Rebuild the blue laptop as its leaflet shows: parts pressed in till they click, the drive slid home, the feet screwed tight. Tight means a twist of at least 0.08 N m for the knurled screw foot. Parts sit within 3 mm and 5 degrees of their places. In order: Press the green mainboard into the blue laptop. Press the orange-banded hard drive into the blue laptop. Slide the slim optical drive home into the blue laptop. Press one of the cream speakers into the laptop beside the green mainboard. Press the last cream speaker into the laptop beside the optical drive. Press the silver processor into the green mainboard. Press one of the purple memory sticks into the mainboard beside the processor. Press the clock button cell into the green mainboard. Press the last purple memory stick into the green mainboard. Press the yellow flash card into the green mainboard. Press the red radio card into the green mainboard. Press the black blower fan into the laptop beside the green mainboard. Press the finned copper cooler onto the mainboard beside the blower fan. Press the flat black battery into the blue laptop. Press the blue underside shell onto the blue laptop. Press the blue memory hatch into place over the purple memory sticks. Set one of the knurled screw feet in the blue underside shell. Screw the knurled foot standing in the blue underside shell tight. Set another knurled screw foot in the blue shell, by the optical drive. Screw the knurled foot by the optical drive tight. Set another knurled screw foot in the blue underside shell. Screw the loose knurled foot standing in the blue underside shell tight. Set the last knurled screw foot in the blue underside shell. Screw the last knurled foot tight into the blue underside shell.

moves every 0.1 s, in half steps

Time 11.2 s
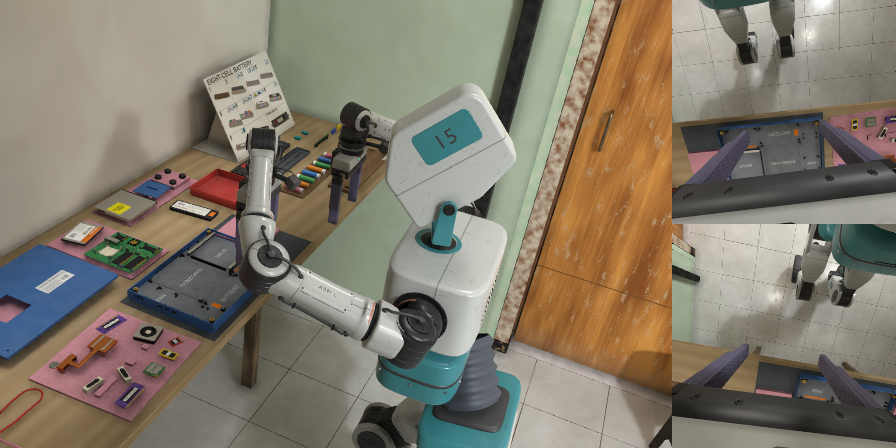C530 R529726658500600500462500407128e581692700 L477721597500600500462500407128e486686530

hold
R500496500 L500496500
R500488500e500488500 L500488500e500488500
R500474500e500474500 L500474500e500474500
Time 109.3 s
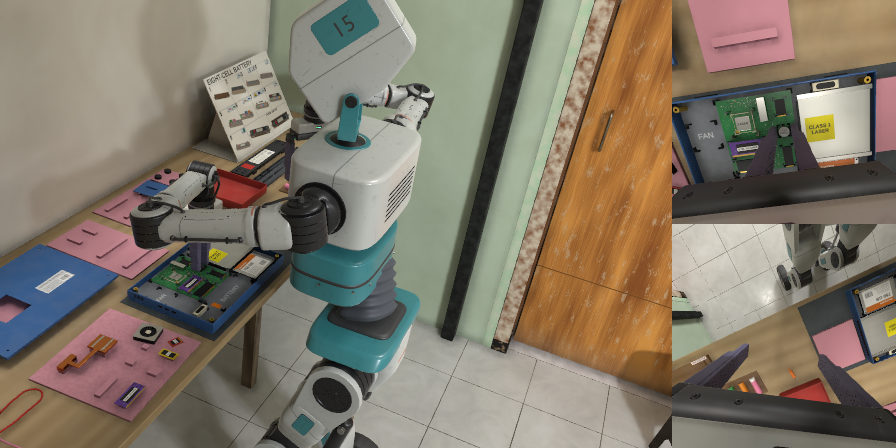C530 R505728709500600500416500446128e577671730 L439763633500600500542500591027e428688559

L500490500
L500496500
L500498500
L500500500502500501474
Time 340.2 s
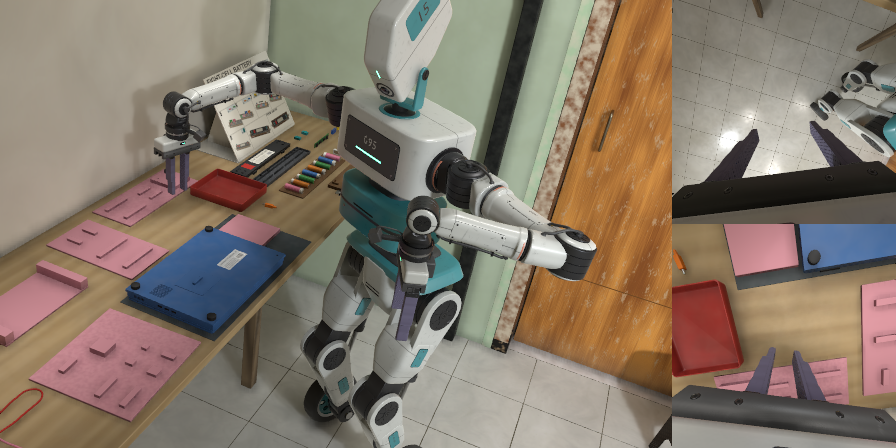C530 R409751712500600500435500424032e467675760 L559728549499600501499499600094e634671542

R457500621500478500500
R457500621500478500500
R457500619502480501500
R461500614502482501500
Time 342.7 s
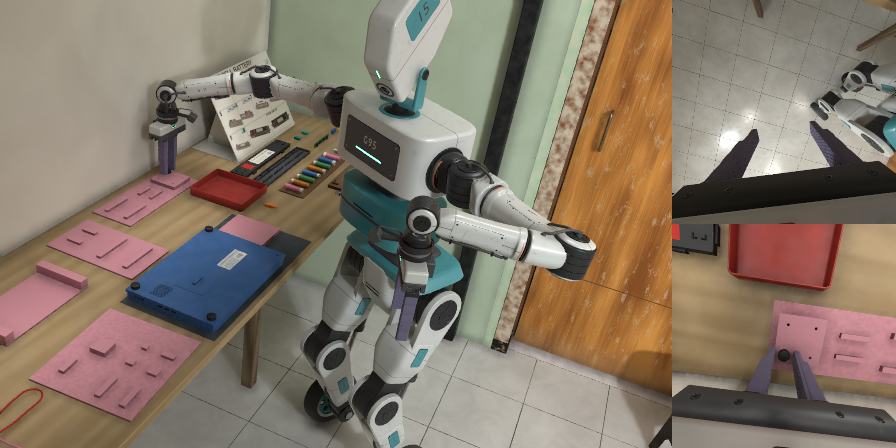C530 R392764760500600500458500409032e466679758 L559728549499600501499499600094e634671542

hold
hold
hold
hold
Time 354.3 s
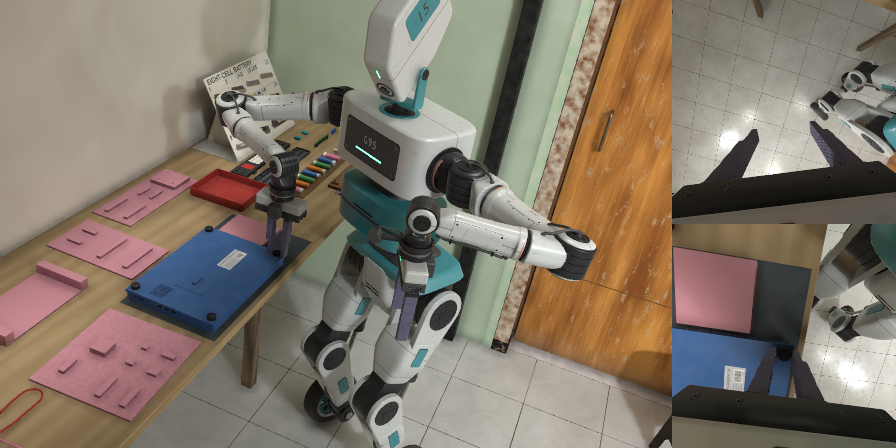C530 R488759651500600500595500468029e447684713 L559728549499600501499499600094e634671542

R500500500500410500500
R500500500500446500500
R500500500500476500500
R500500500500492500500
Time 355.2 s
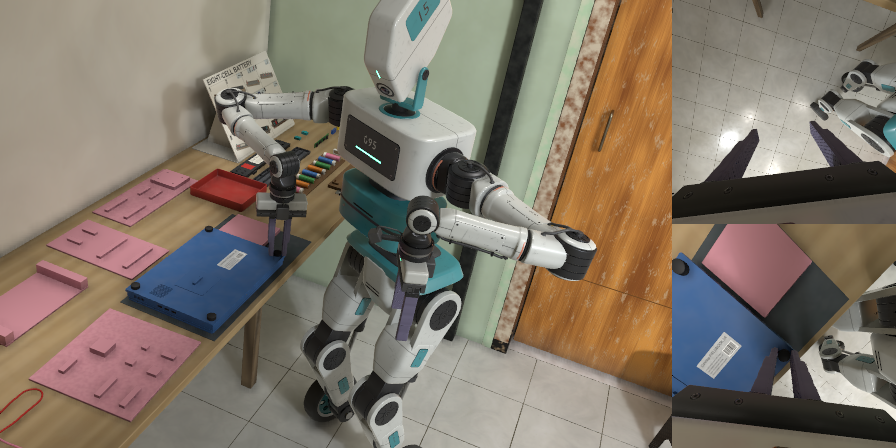C530 R489759651500600500599500515021e447683712 L559728549499600501499499600094e634671542

hold
hold
hold
R500500500500524500500
R500500500500566500500
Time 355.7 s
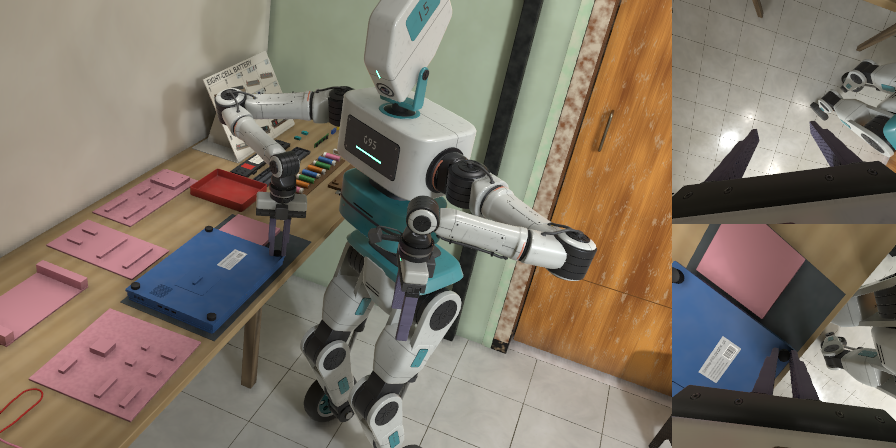C530 R489759651500600500600500501021e447683713 L559728549499600501499499600094e634671542

R500500500500596500500
R500500500500604500500e501508502
R500500500500606500500
R500500500500606500500
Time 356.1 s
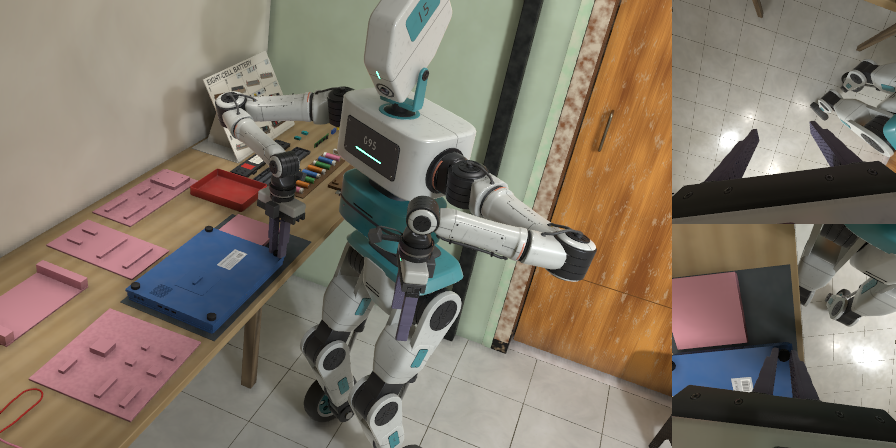C530 R489759651500600500571500430021e447685713 L559728549499600501499499600094e634671542

R500500500500604500500
R500500500502604501500
R500500500502606501500
R500500500500606500500
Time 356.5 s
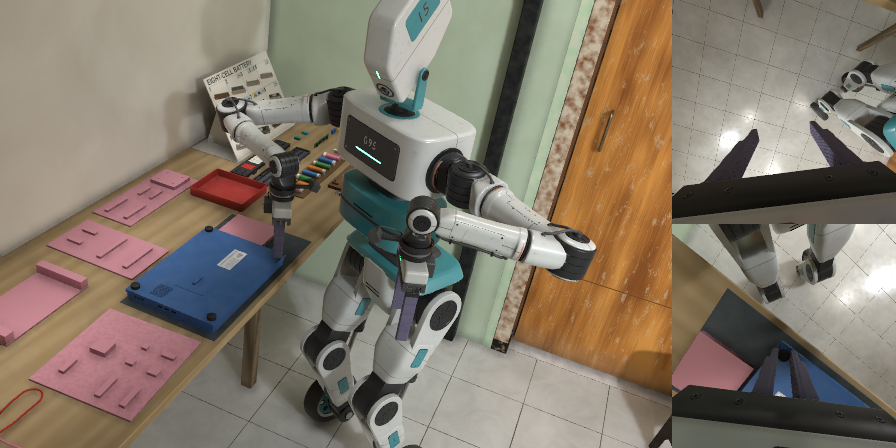C530 R489759651500600500499500400021e448689714 L559728549499600501499499600094e634671542

R500500500500606500500
R500500500500606500500
R500500500500604500500e504510501
R500500500502604501500
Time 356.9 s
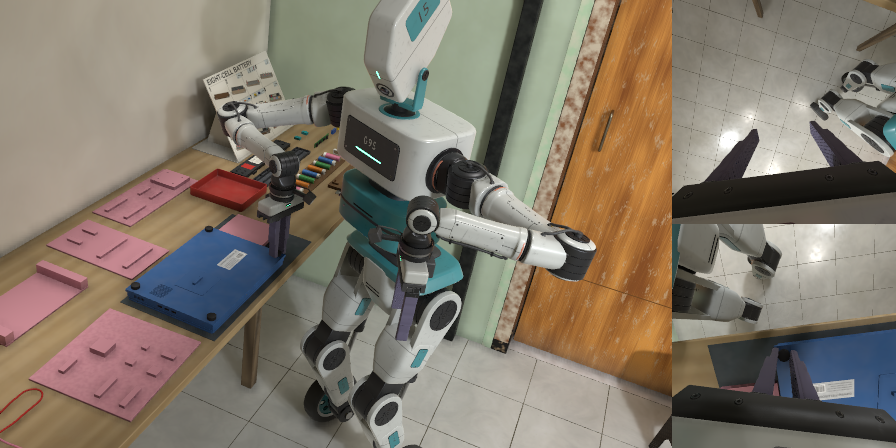C530 R489759651500600500428500430021e449693715 L559728549499600501499499600094e634671542

R500500500502606501500
R500498500500606500500
R501498498500606500500
R501498498500606500500
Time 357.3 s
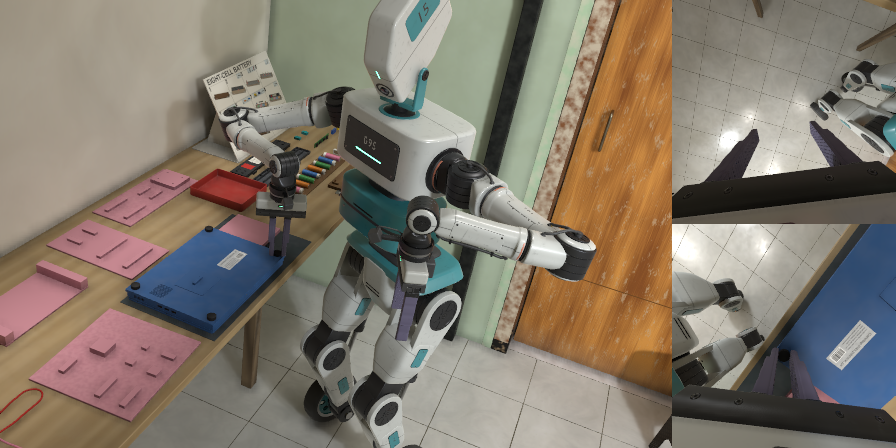C530 R489759651500600500400500504021e450697715 L559728549499600501499499600094e634671542

R501498498500604500500
R501498498500604500500
R498498499500606500500e508514502
R498498499500606500500
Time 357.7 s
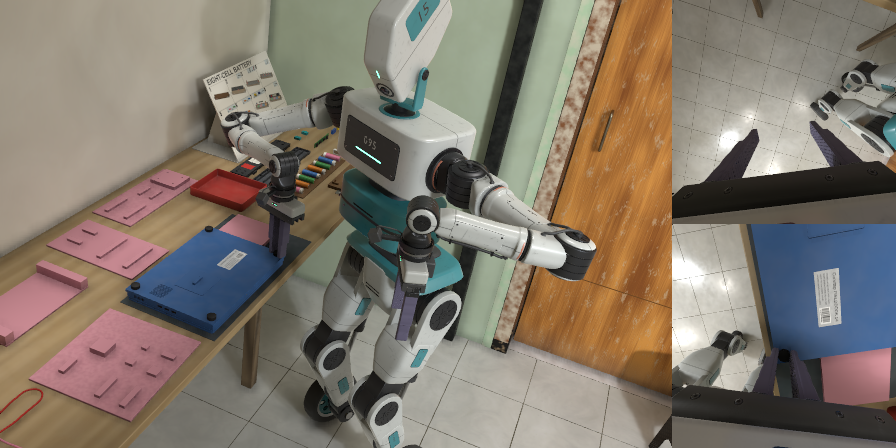C530 R489760651501600500433500574021e452701716 L559728549499600501499499600094e634671542

R498498499500606500500
R498498499502606501500
R498498499502604501500
R498498499501604502500e507516498
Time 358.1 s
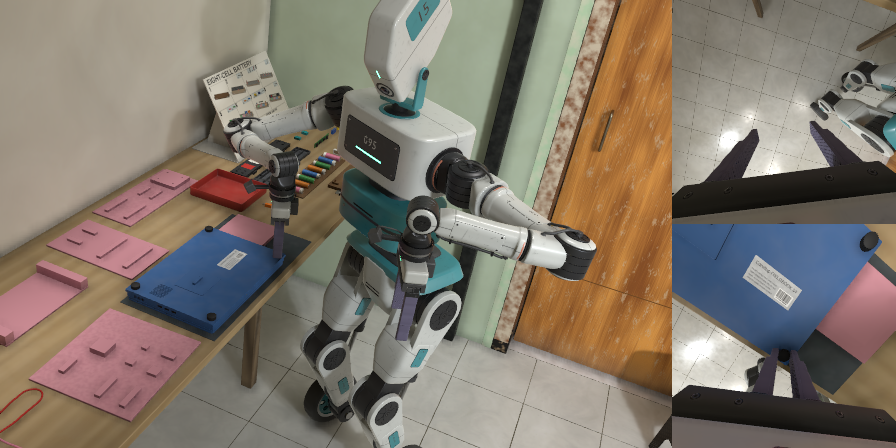C530 R489760651501600500506500600021e454705717 L559728549499600501499499600094e634671542

R498498499501606502500
R498498499502606501500
R498498499502582501500
R498498499502540501500
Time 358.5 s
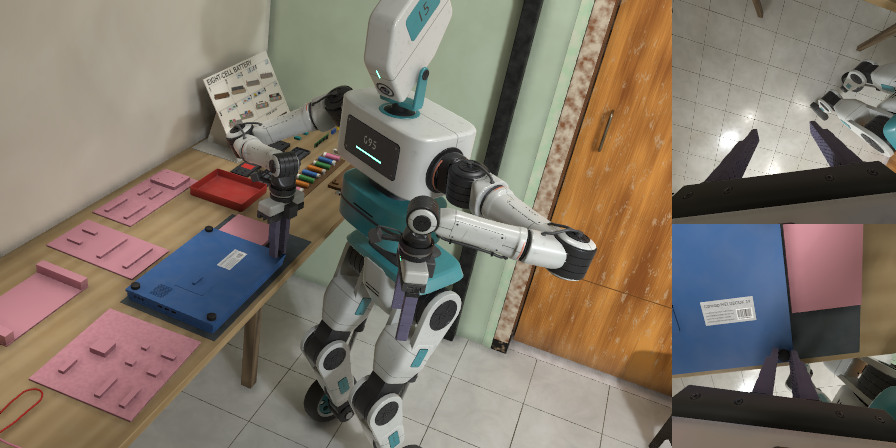C530 R489760651501600500566499575021e456709717 L559728549499600501499499600094e634671542

hold
R498498499500500500500
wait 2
R500498500500498500515
R500498500500498500508
hold
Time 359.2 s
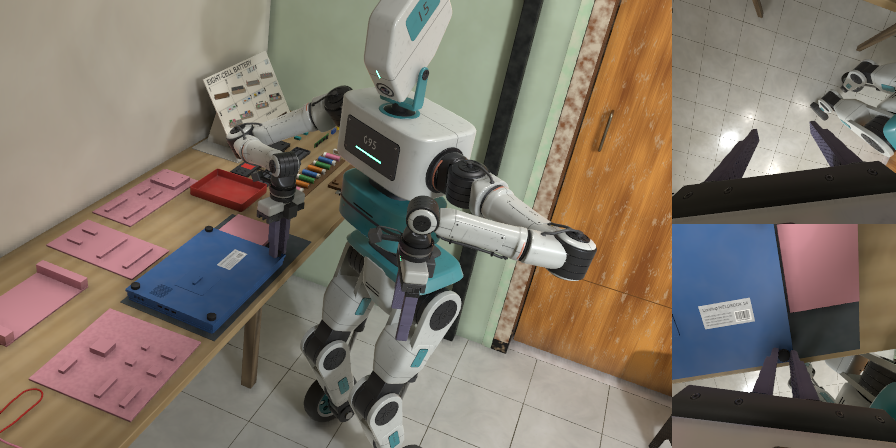C530 R488759651500600500567500574029e457710716 L559728549499600501499499600094e634671542

hold
R500500500500474500500
R500502500500430500500
R500502500500402500500
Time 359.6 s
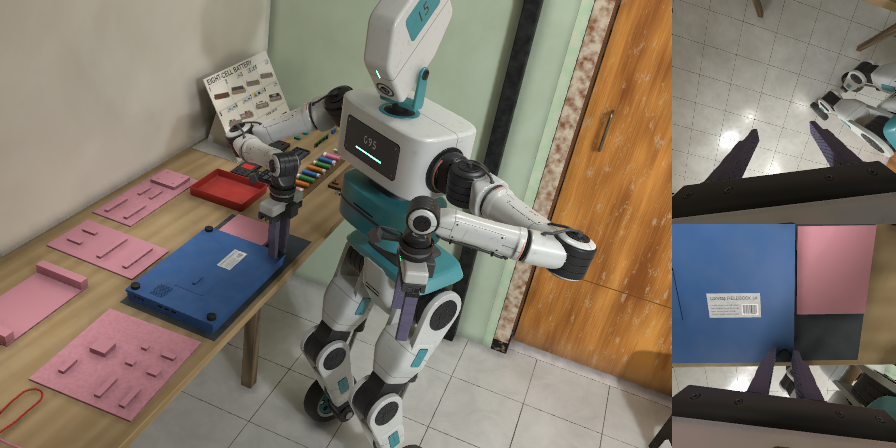C530 R488759651500600500547500588029e456708716 L559728549499600501499499600094e634671542

R500500500500392500500
R500500500500390500500e485472500
R500500500500390500500
R500498500499390498500
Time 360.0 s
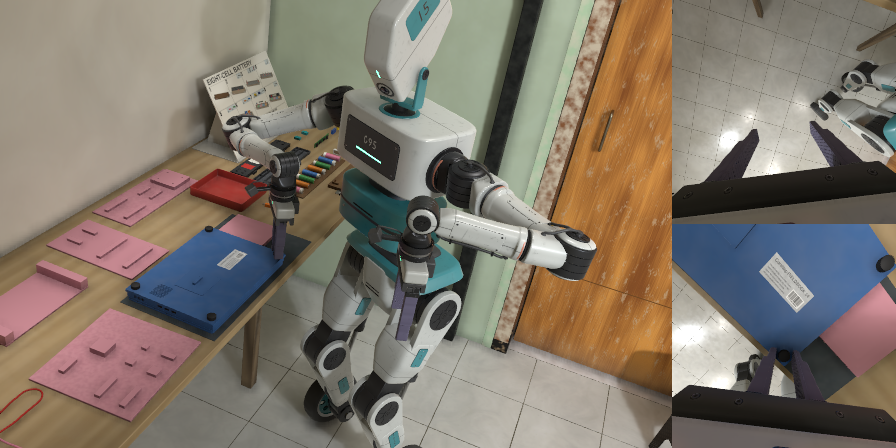C530 R488759651500600500467499594029e453703716 L559728549499600501499499600094e634671542

R500500500499390498500
R500500500500390500500
R502500501500390500500
R500500500498390499500
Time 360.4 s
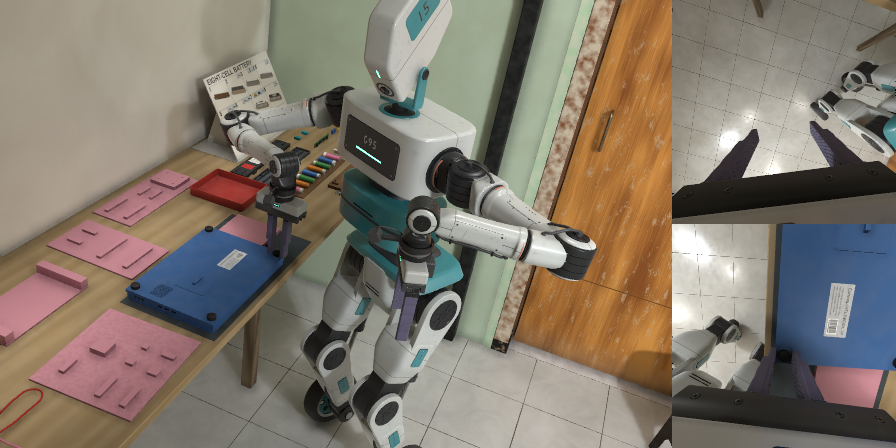C530 R489759651500600501408500539029e451699715 L559728549499600501499499600094e634671542

R499500502498390499500
R500500500501390498500
R500498500500392500500e491476494
R500500500500392500500
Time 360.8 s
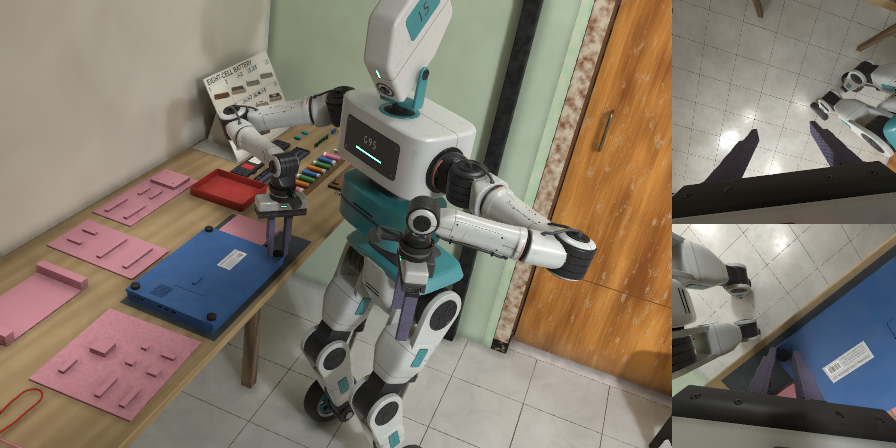C530 R488759651500600500409500458029e450694715 L559728549499600501499499600094e634671542

R500500500500390500500
R500500500501390498500
R500500500501390498500
R500500500500390500500
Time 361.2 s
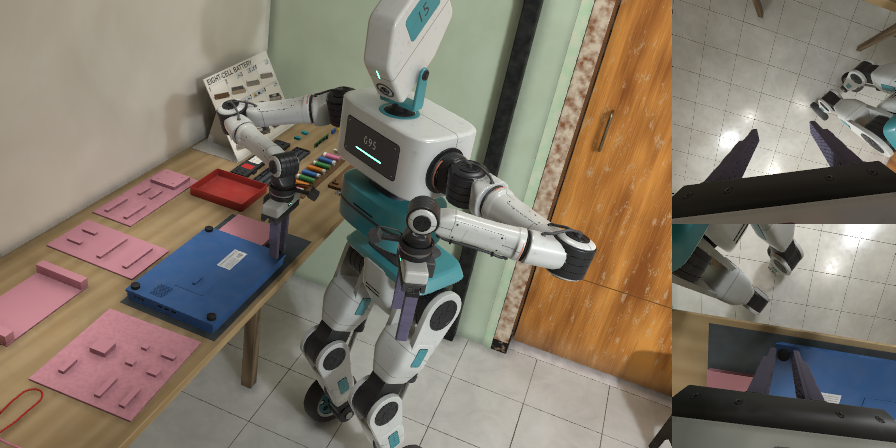C530 R488759651500600501470501405029e449691714 L559728549499600501499499600094e634671542

R501498498498390499500
R500500500501390498500
R500500500500390500500e495478496
R500500500500390500500
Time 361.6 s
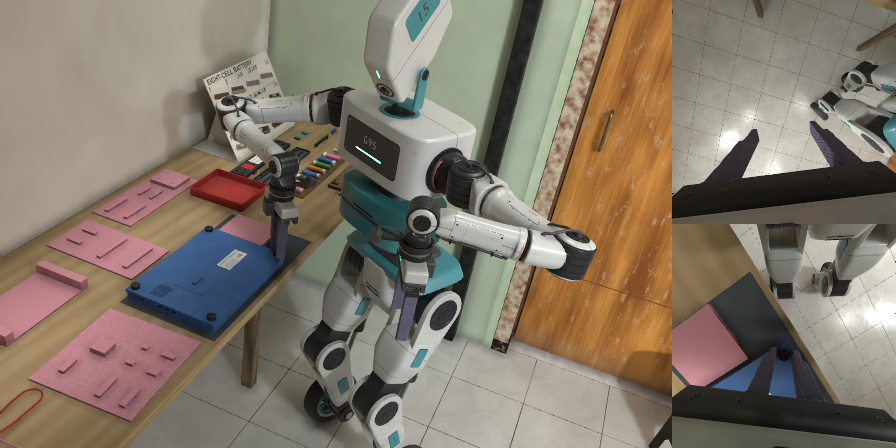C530 R489759651500600500550500414029e448687713 L559728549499600501499499600094e634671542

R500500500500390500500
R500500500501390498500
R500500500500390500500
R500500500498406499500
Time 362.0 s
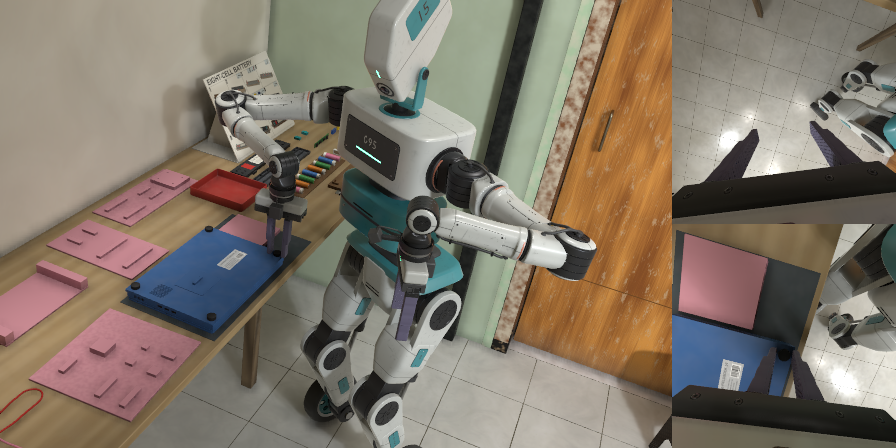C530 R488759651500600501598500480029e447684713 L559728549499600501499499600094e634671542

R500500500500432500500
R499500502500460500500
R500500500500482500500
hold
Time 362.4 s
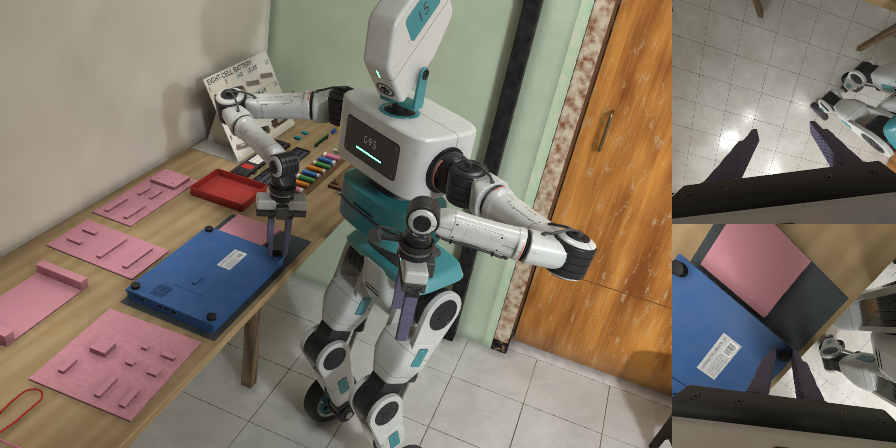C530 R488759651500600500599500515029e447683713 L559728549499600501499499600094e634671542

hold
R500500500500502500481
hold
hold
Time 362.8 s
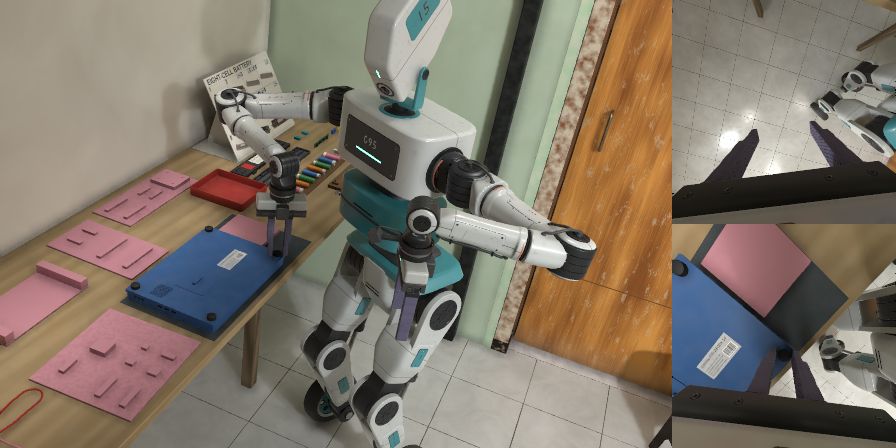C530 R489759651500600500599500514029e447683712 L559728549499600501499499600094e634671542

hold
hold
hold
R500500500500524500500
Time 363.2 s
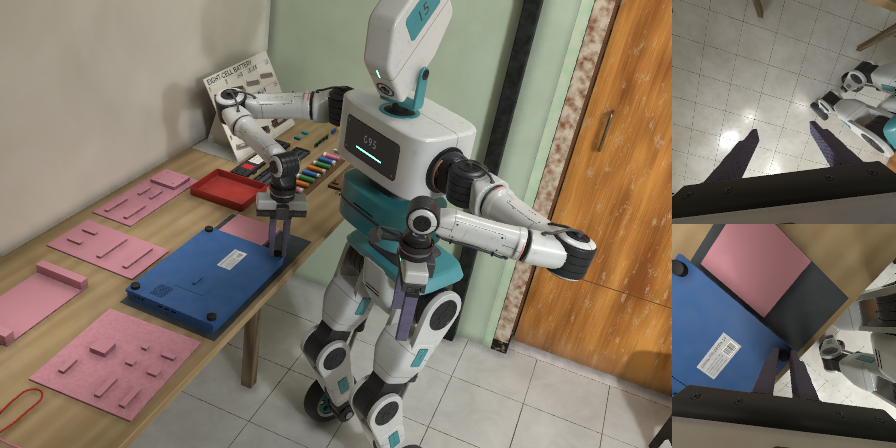C530 R489759651500600500599500514021e447683712 L559728549499600501499499600094e634671542

R500500500500566500500
R500500500500594500500e501508502
R500500500500604500500
R500500500500606500500
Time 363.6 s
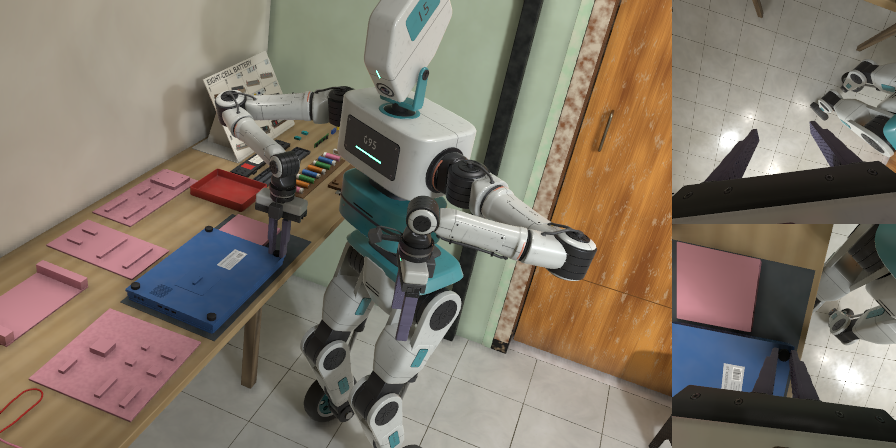C530 R489759651500600500589500454021e447685713 L559728549499600501499499600094e634671542

R500500500500606500500
R500500500500604500500
R500498500500604500500
R500498500502606501500
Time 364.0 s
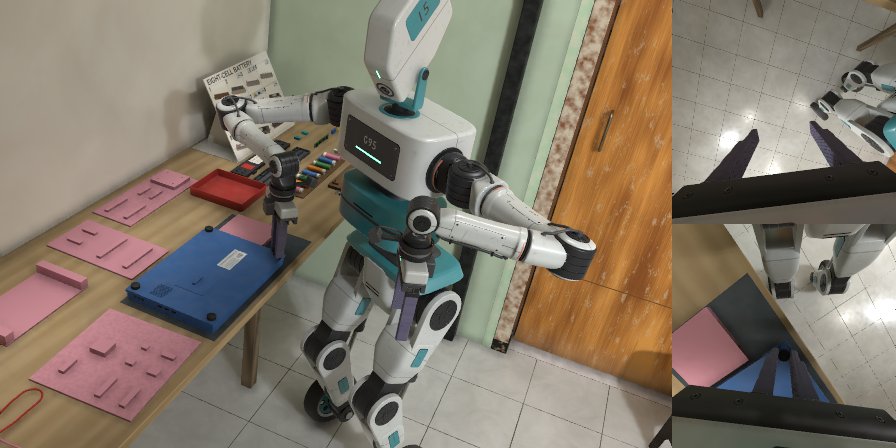C530 R488759651500600500529500404021e448688714 L559728549499600501499499600094e634671542

R500498500502606501500e502512501
R500498500500606500500
R500498500500606500500
R500498500500604500500
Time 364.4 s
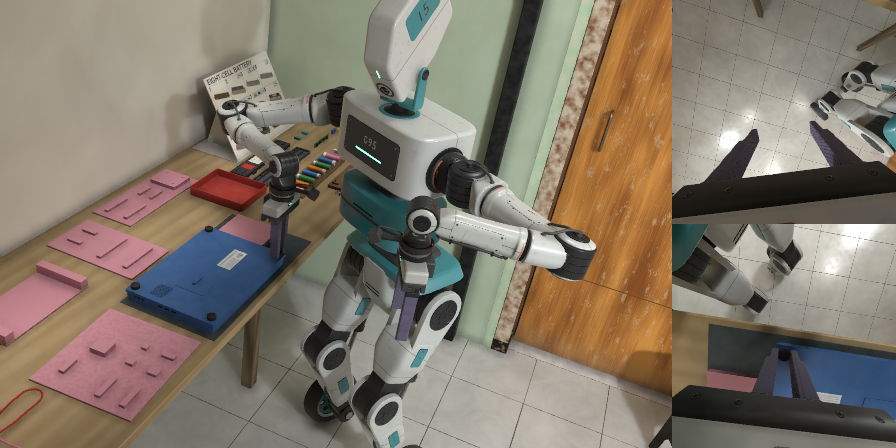C530 R488759651500600500451500413021e449692715 L559728549499600501499499600094e634671542

R500498500500604500500
R501498498500606500500e504512501
R501498498502606501500
R501498498500606500500
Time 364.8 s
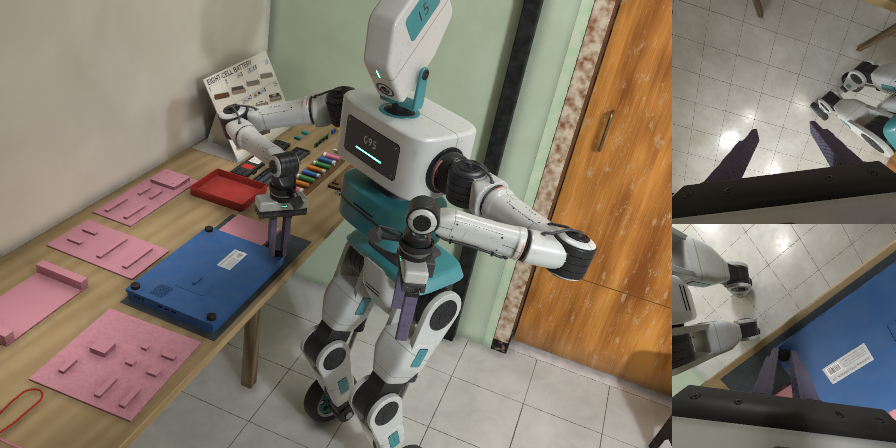C530 R489760651500600501403501475021e450695715 L559728549499600501499499600094e634671542

R500498500500606500500
R501498498500604500500
R501498498500604500500
R499498498500606500500e504510501
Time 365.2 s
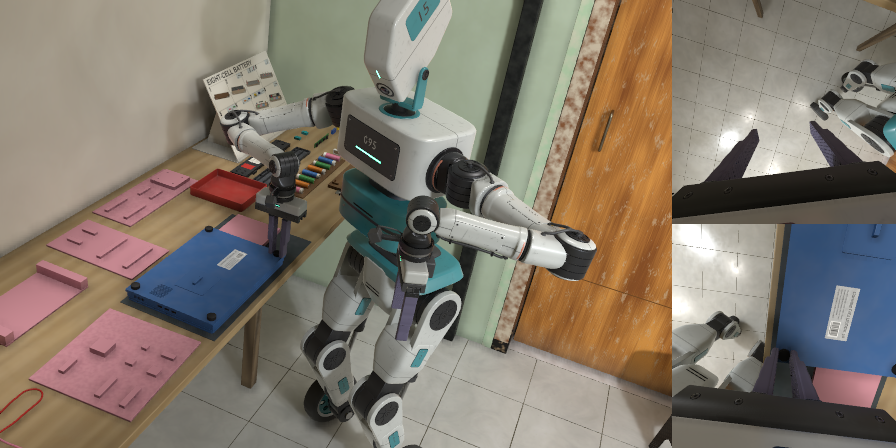C530 R489760651501600500414501551021e452700716 L559728549499600501499499600094e634671542

R498498499500606500500
R498498499501606502500
R498498499501606502500
R498498499500604500500
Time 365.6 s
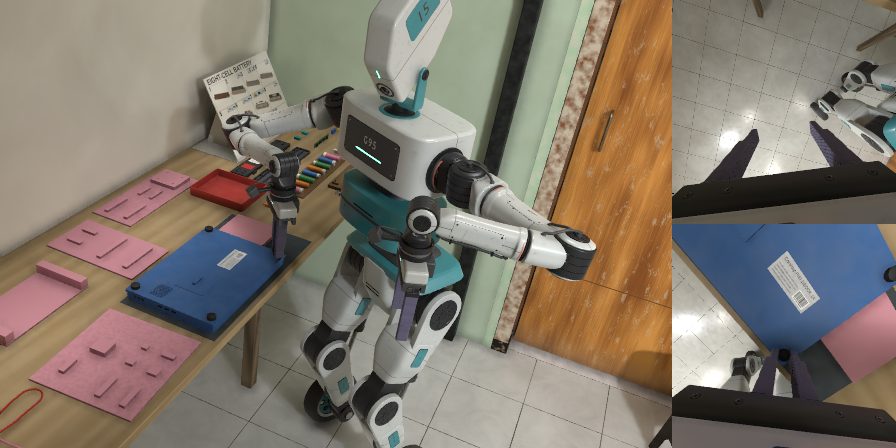C530 R489760651501600500478500597021e453703716 L559728549499600501499499600094e634671542

R498498499500604500500
R498498499501606502500
R498498499501606502500
R498498499502582501500
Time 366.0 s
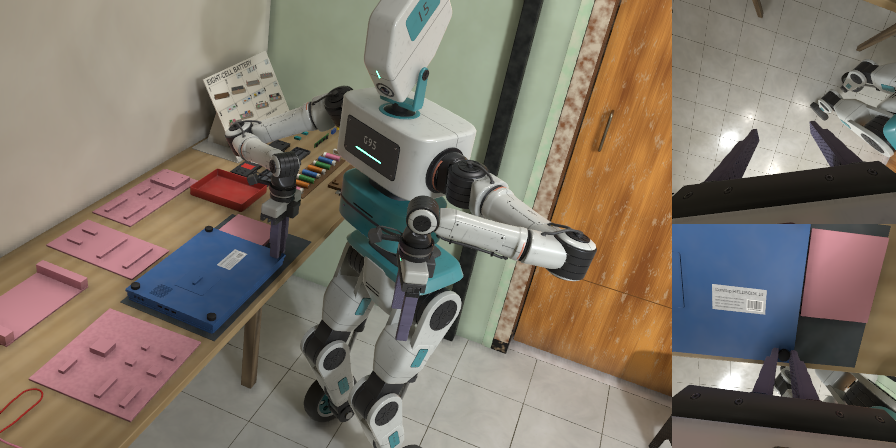C530 R489760651500600500554500584021e456708716 L559728549499600501499499600094e634671542

R498498499500540500500
hold
hold
hold
R500498500
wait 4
